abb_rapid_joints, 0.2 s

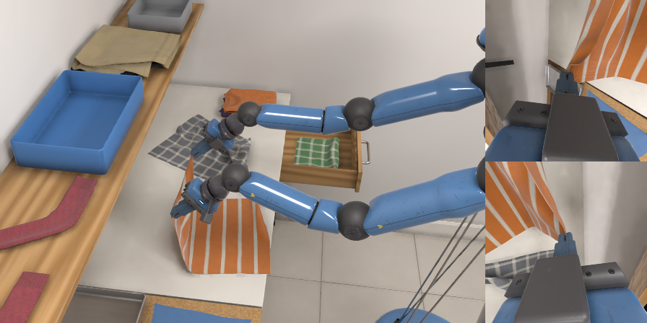R joints -8 60 31 4 -44 -95, 884 -86 978, 72 16 -68, 66 14 74, 2. L joints -4 46 59 -7 -58 -81, 844 187 978, 73 5 -68, -68 -5 -73, 2. Torso joints 646. Base. Camera 368 1289 2083, 20 -76 -62, -96 -27 2
T_ROB_R: MoveAbsJ [-8.4,59.8,31.2,4.0,-43.7,-95.3], vmax, fine, tool0;
T_ROB_R: g_MoveTo 1.9;
T_ROB_L: MoveAbsJ [-3.8,45.8,59.1,-6.7,-58.2,-80.7], vmax, fine, tool0;
T_ROB_L: g_MoveTo 2.0;
Set_torso [646.3];
Set_base [0.0,0.0,0.0];

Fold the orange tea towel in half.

T_ROB_R: MoveAbsJ [-8.3,57.2,36.2,3.9,-46.1,-95.3], vmax, fine, tool0;
T_ROB_R: g_MoveTo 0.0;
T_ROB_L: MoveAbsJ [-4.2,44.3,61.9,-7.4,-60.1,-79.7], vmax, fine, tool0;
T_ROB_L: g_MoveTo 0.0;
Set_base [0.0,0.2,0.0];
